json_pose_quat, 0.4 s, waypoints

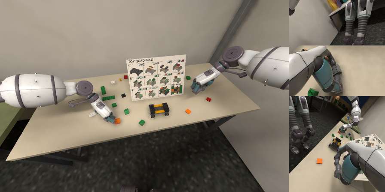R 681 -290 128, 1 0 -100, -27 96 0, 0, tips 24 51 131, 34 63 133, 9 55 82. L 481 283 -2, 1 -1 -100, 41 91 0, 25, tips 24 -26 133, 25 -89 134, 9 -54 93. Base. Head 6 51. Camera 218 8 605, 63 7 -77, 11 -99 0
{"right": {"position": [0.681, -0.290, 0.128], "rotation": [0.003, -0.136, 0.991, -0.001], "gripper": 0.000, "thumb": [0.024, 0.051, 0.131], "index": [0.034, 0.063, 0.133], "middle": [0.009, 0.055, 0.082]}, "left": {"position": [0.481, 0.283, -0.002], "rotation": [0.004, 0.211, 0.978, -0.002], "gripper": 0.025, "thumb": [0.024, -0.026, 0.133], "index": [0.025, -0.089, 0.134], "middle": [0.009, -0.054, 0.093]}, "base": [0.000, 0.000, 0.000], "head": [0.109, 0.885]}

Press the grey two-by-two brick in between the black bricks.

{"right": {"position": [0.682, -0.290, 0.128], "thumb": [0.023, 0.048, 0.132], "index": [0.029, 0.067, 0.135], "middle": [0.009, 0.056, 0.080]}, "left": {"position": [0.482, 0.284, 0.004], "rotation": [0.008, 0.215, 0.977, 0.000], "gripper": 0.026, "thumb": [0.024, -0.027, 0.133], "index": [0.024, -0.090, 0.136], "middle": [0.009, -0.054, 0.092]}}
